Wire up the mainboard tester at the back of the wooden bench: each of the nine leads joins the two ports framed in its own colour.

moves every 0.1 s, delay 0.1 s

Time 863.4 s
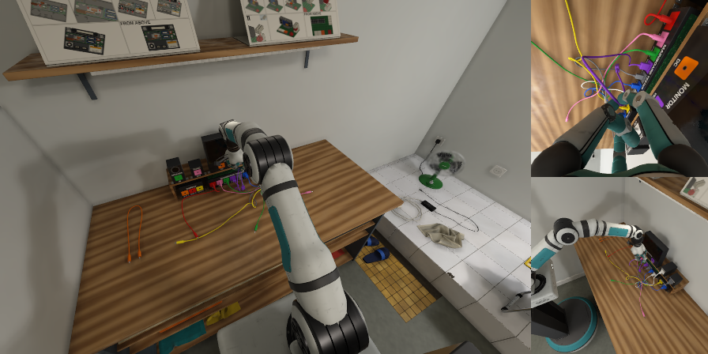C543 R468667452505598520522479595052t500528600i508498646m521530646r478530647l492499646e503574350

hold
hold
hold
hold
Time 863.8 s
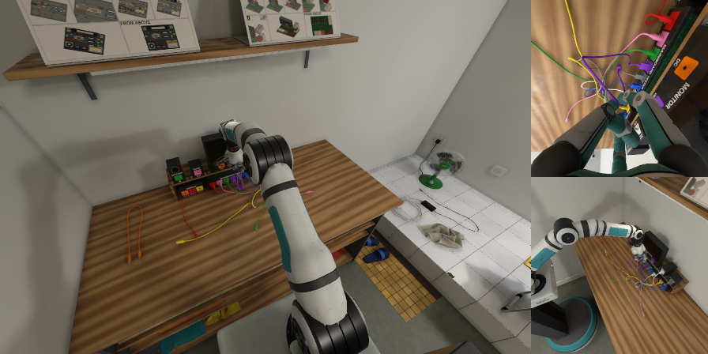C543 R468667451505598520522479595052t500528600i508498646m521530646r478530647l492499646e503574349

hold
hold
hold
hold
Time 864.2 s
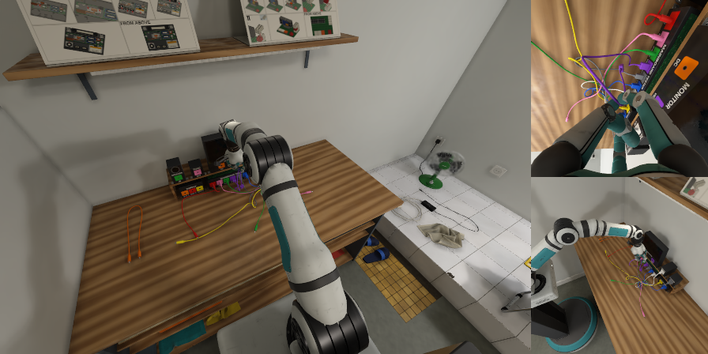C543 R468667451505598520522479595052t500528600i508498646m521530646r478530647l492499646e503574350

hold
hold
hold
hold
